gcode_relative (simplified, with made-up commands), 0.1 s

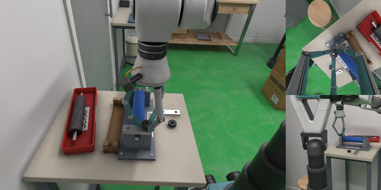R 496 -38 113, 0 0 -100, 26 -97 -1, 22, tips 0 -17 199, 16 9 199, -15 9 199. Camera 569 295 468, -14 -79 -60, -99 14 3

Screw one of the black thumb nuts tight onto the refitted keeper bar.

G91 G1 X-0.2 Y-0.2 Z0.4 A-0.1 B-0.1 C0.4 S7.2
M100 (thumb) 0.0 -2.1 0.7
M100 (index) 2.8 1.7 1.7
M100 (middle) -3.3 1.2 1.5
